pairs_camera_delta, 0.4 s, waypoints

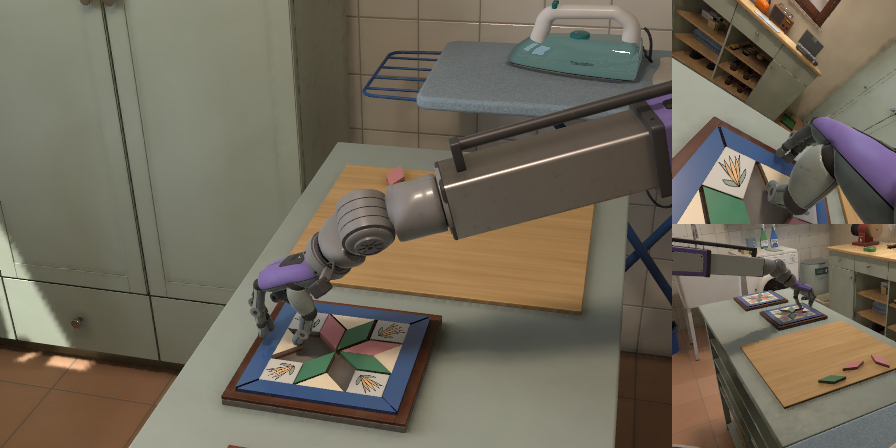R -75 147 1345, -3 86 52, -88 -26 39, 34, tips 15 23 122, 24 71 123, 7 72 123, -9 31 77, -18 32 69. Base. Camera 814, -4 -88 -48

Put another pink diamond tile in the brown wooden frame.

position x=-1 y=-5 z=-3 rotation rx=-2.0 ry=+1.7 rz=-3.1 grip=-1 thumb thumb_x=+0 thumb_y=-1 thumb_z=+0 index index_x=+0 index_y=+1 index_z=+0 middle middle_x=+0 middle_y=+0 middle_z=+0 ring ring_x=+0 ring_y=+0 ring_z=+1 little little_x=+1 little_y=+1 little_z=+2 | base forward=+0 left=+0 turn_left=+0.0
